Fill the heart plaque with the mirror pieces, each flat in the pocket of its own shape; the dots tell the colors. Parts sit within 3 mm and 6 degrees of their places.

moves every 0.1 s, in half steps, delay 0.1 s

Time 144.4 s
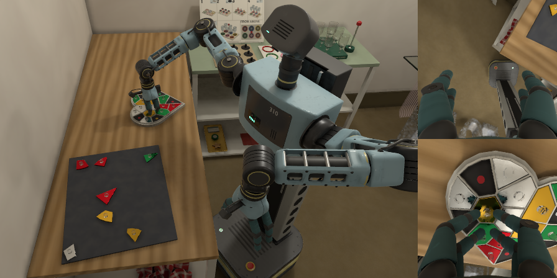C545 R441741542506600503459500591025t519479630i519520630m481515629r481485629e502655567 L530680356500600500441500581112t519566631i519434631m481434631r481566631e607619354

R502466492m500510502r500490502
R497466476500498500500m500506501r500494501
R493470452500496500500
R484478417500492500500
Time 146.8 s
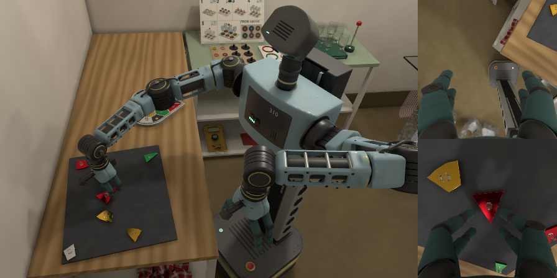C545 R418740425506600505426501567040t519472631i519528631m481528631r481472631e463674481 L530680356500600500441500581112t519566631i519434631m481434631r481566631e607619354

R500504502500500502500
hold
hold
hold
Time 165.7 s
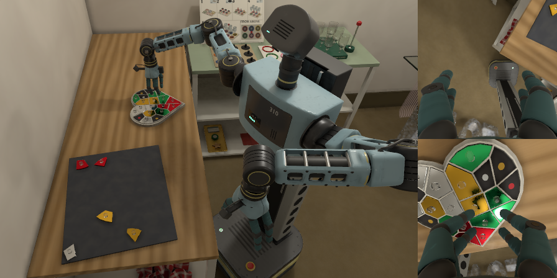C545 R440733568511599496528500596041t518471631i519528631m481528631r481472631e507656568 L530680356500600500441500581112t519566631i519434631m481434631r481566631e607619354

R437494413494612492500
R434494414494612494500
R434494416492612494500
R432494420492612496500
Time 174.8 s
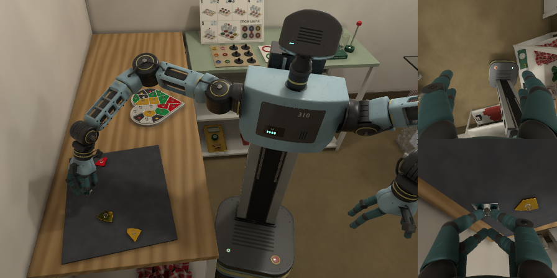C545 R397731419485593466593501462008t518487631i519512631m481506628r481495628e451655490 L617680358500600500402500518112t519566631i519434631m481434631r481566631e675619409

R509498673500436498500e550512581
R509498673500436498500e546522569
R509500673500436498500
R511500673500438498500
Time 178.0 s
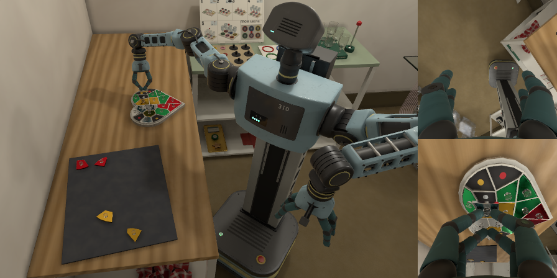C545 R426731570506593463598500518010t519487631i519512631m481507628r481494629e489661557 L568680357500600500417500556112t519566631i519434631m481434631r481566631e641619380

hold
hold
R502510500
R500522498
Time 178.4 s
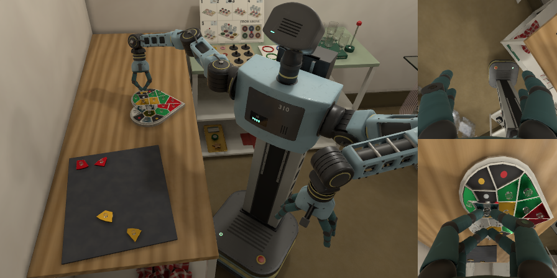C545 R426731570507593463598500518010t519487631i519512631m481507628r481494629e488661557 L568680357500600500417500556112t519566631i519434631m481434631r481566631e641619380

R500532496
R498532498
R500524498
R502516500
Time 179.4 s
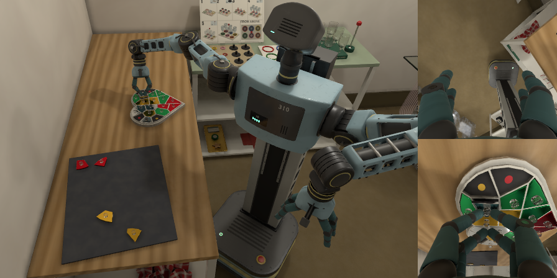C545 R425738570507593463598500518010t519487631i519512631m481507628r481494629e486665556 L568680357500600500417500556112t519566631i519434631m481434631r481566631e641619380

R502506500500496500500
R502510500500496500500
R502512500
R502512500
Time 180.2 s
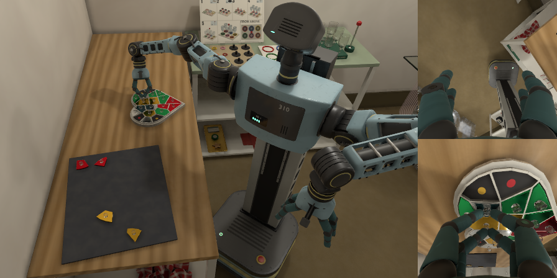C545 R425741570507593463598500520010t519486631i519512631m481507628r481494629e485666555 L568680357500600500417500556112t519566631i519434631m481434631r481566631e641619380

Rt500508497i501487494m500494497r500506497
Rt500510497i501485494m500492497r500508497
Rt500511496i501483493m500490496r500510495
Rt500505498i501491497m500495498r500505498
R502500500t500499500i500501500m500501500r500499500
R502498500t500497500i500502500m500503500r500497500
R502494500t500496500i500505500m500505500r500495500
R502486498t500489500i500511500m500512501r500487501
R504478498t500487500i500515500m500517502r500482502
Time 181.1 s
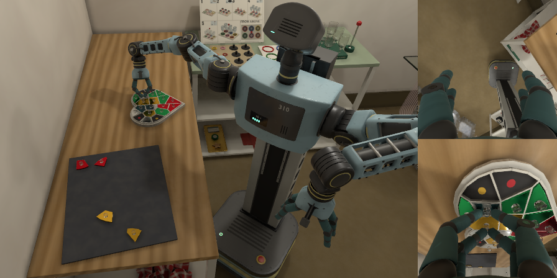C545 R425741570508593463598500520014t519484631i519514631m481509629r481492629e485666555 L568680357500600500417500556112t519566631i519434631m481434631r481566631e641619380

R504470496t500490500i500512500m500515502r500484502
R502466492m500510501r500489501
R501466476500498500500t500499500i500502500m500506500
R501472452500496500500m500503500
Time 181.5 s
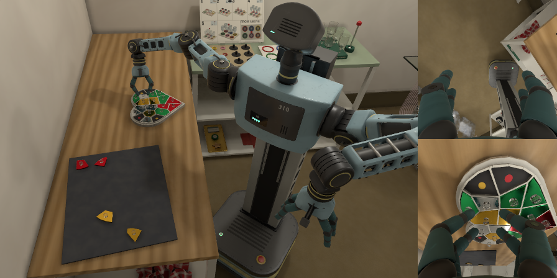C545 R425736569507593464598500520040t519472631i519528631m481525631r481475631e487664556 L568680357500600500417500556112t519566631i519434631m481434631r481566631e641619380

R500478418502492500500
R500484386502490500500e525478511
R499488360502490502500
R498490344502488502500
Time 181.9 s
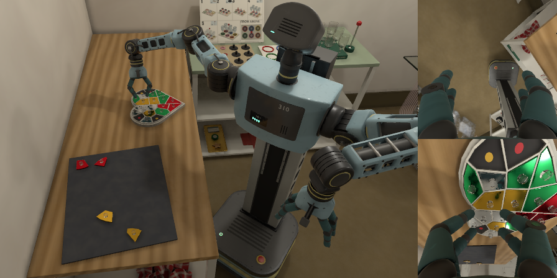C545 R425732554509594466597499525041t519471631i519528631m481528631r481472631e492658558 L568680357500600500417500556112t519566631i519434631m481434631r481566631e641618380

R497494336502488502500
R499496332502488500500e475490489
R499496330502488500500e459496482
R499496330502488502500e447500475
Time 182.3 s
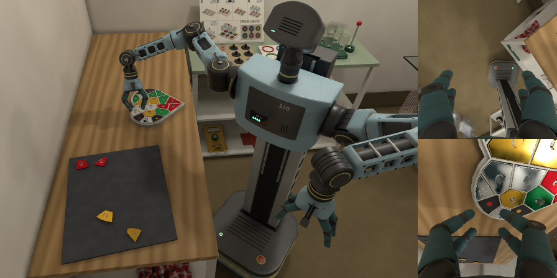C545 R424732530510594469595500530041t519471631i519528631m481528631r481472631e490655557 L568680357500600500417500556112t519566631i519434631m481434631r481566631e641618380

R499498332502486502500e440500469
R499498332502486502500e430508460
R499498332502488502500e424514452
R499498332502488502500
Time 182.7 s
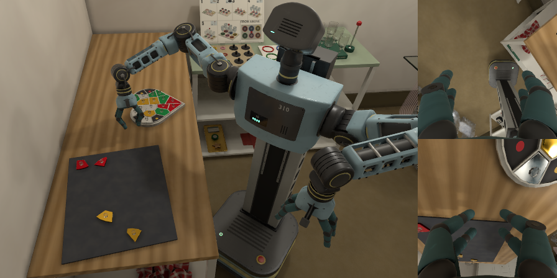C545 R423731501512595472593499538041t519471631i519528631m481528631r481472631e480655552 L568680357500600500417500556112t519566631i519434631m481434631r481566631e641619380

R499498334502488502500
R499498334502488502500
R499498334502488502500
R499498334502488504500
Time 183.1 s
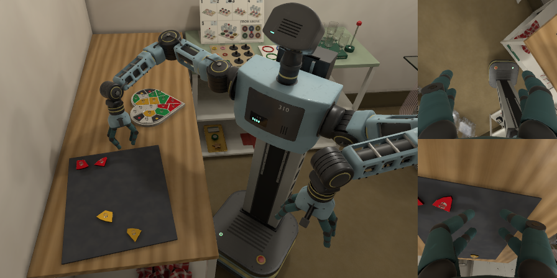C545 R423731472514596475589499545041t519471631i519528631m481528631r481472631e465658540 L568680357500600500417500556112t519566631i519434631m481434631r481566631e641619380

R499498334502488504500
R499498334502488504500
R499498334502488504500e449522359
R499498334502488504500
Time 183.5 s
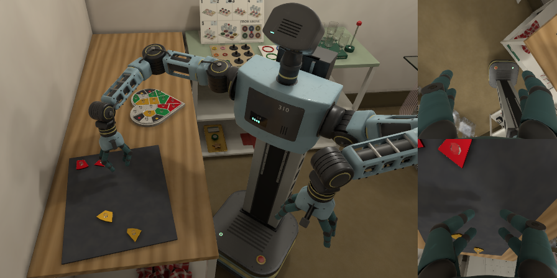C545 R422732443514596478586499551041t519471631i519528631m481528631r481472631e452664520 L568680357500600500417500556112t519566631i519434631m481434631r481566631e641619380

R499506336502488504500
R498522342502488504500
R500532358502490506500
R500532384500492506500
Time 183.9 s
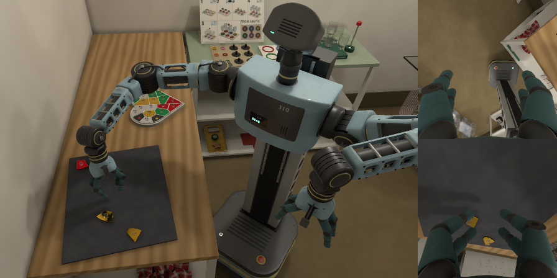C545 R421734411516597481581498559041t519471631i519528631m481528631r481472631e448669486 L568680356500600500417500556112t519566631i519434631m481434631r481566631e641619380

R500526418500494506500
R499520452500496504500
R499514476
R498510492
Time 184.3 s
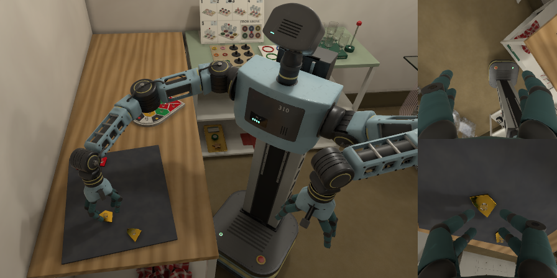C545 R421738398515597483579499561040t519471631i519528631m481528631r481472631e451671473 L568680356500600500417500556112t519566631i519434631m481434631r481566631e641619380

R500506498
hold
R500500502
hold
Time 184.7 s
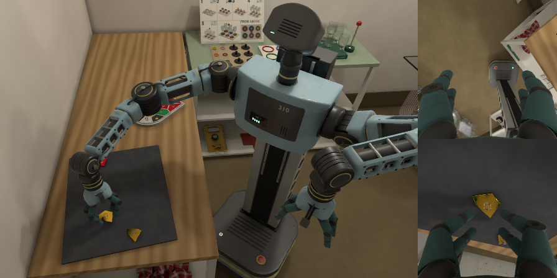C545 R421740396514597482579500562040t519471631i519528631m481528631r481472631e452672471 L568680356500600500417500556112t519566631i519434631m481434631r481566631e641619380

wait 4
R502498504
hold
hold
hold
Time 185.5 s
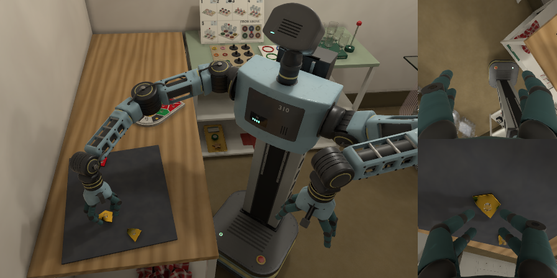C545 R421740397514597482579500562040t519471631i519528631m481528631r481472631e452672472 L568680356500600500417500556112t519566631i519434631m481434631r481566631e641619380

R502514502t500505500i500494500m500495500r500505500
R502526504t500512500i500488500m500489500r500511500
R502528504i500488500m500489500r500511500
Rt500512500i500488500m500489500r500511500
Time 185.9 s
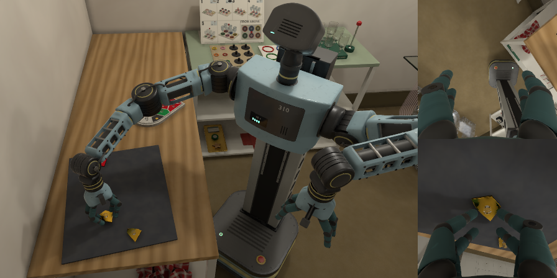C545 R421743397514597482579500562022t519481631i519519631m481520631r481480631e452673471 L568680356500600500417500556112t519566631i519434631m481434631r481566631e641619380

R502506502t500501500i500498500m500499500r500502500
Rt500505498i500492497m500492497r500508497
Rt500510496i500485494m500485494r500515494
Rt500513495i500481492m500481492r500519492
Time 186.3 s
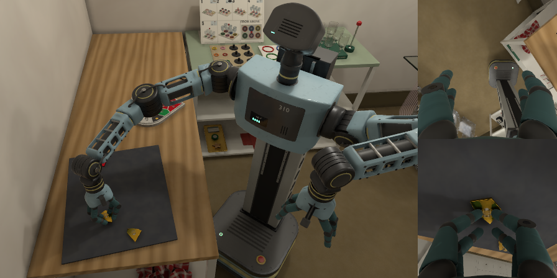C545 R421744397514597482579500562011t519486630i519513630m481514630r481487630e452673471 L569680356500600500417500556112t519566631i519434631m481434631r481566631e641619380

Rr500513494
Rm500491496r500509496
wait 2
R500494500
R502486502
R502466506t500509497i500486494m500494497r500506497
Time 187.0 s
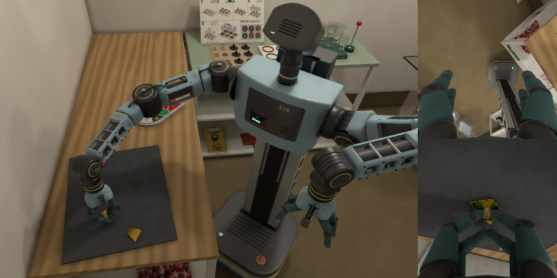C545 R421744397514597483579500562009t519487630i519512630m481506627r481494627e452673471 L568680356500600500417500556112t519566631i519434631m481434631r481566631e641619380

R505450516500496500500t500505499i500492497m500499500r500501500
R512448541500490500500t500504499i500494498m500501501r500499501
R518456567500484500500i500493497
R524468605500476500500t500507498i500490496m500497499r500503499
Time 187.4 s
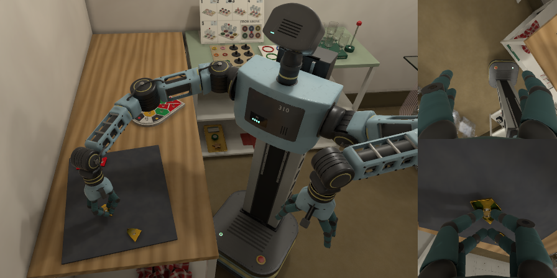C545 R422736401514598483577500564010t519487630i519513630m481507628r481493628e450670476 L568680356500600500417500556112t519566631i519434631m481434631r481566631e641619380

R531478636500468498500t500508497i500488495m500495497r500505497
R536484660500462498500t500509497i500486495m500493497r500507497
R539490670500460498500t500510496i500484493m500492496r500508496
R541492674502458498500t500511495i500483492m500491495r500509495
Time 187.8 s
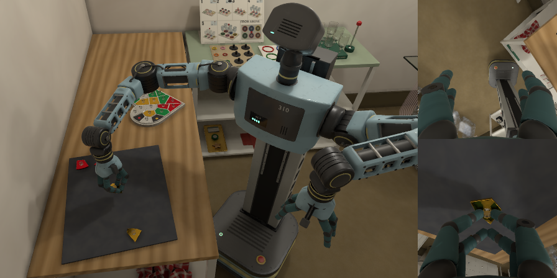C545 R427733424516598485564501577009t519487630i519512630m481506628r481494628e447667498 L568680357500600500417500556112t519566631i519434631m481434631r481566631e641619380

R541494676502458498500
R541496676502458498500
R541496676502458496500m500491496
R541498678502458496500e578470618
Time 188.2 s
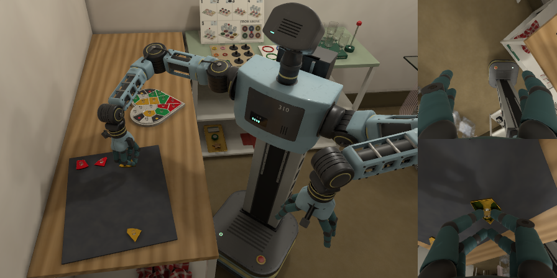C545 R433732454519598489543502590008t519488630i519512630m481506627r481494627e454663524 L568680357500600500417500556112t519566631i519434631m481434631r481566631e641619380

R541498678502458498500e588472607
R541498676502458498500e599472599
R541500676502458498500e604470586
R539500676502458498500e608472574
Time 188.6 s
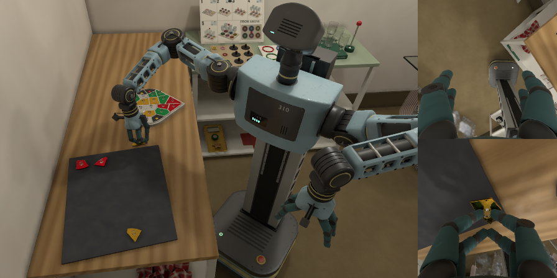C545 R440732484521598495520501598008t519488630i519512630m481506627r481494627e470657545 L568680357500600500417500556112t519566631i519434631m481434631r481566631e641619380

R539500676502458498500e611470562
R537506672502460498500e606470548
R537514664502462498500e596472535
R531520640502468498500e575484524
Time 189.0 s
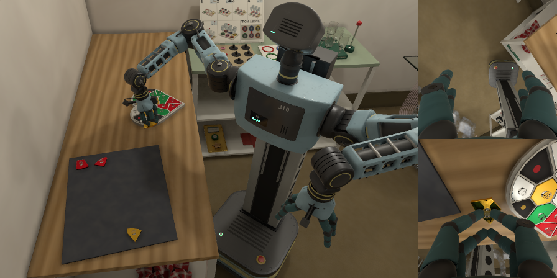C545 R447733518522598500493501600008t519488630i519512630m481506627r481494627e493651558 L568680357500600500417500556112t519566631i519434631m481434631r481566631e641619380

R524524613502474500500
R516524575502482500500
R510522545
R505516520502494500500
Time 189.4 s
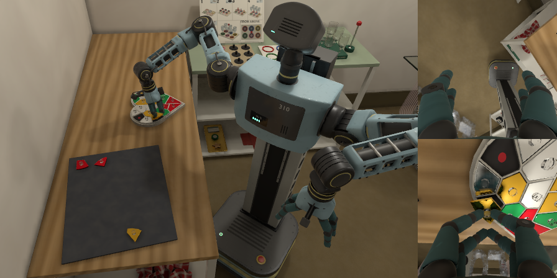C545 R450737532522597503482501598008t519488630i519512630m481506627r481494627e500650560 L568680357500600500417500556112t519566631i519434631m481434631r481566631e641619380

R502510508t500506498i500488495m500497499r500503499
R502506502t500503499i500493497m500501501r500499501
R502502500
hold
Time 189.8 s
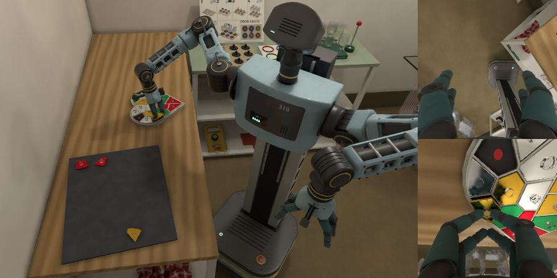C545 R450739534522597504480500598009t519487630i519512630m481507628r481493628e500650560 L568680357500600500417500556112t519566631i519434631m481434631r481566631e641619380

hold
hold
hold
R502500498
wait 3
R502502500500502500500
R502508500
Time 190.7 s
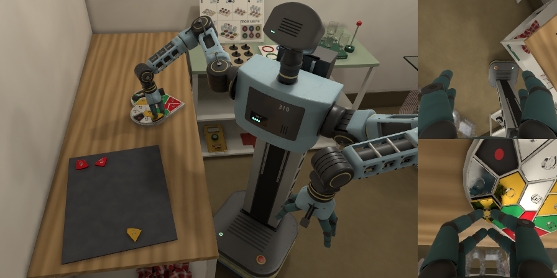C545 R450739533522597504480500598010t519487630i519512630m481507629r481493629e500650560 L568680357500600500417500556112t519566631i519434631m481434631r481566631e641619380

R502512500500502500500
R500512500
R500510500
R502510500
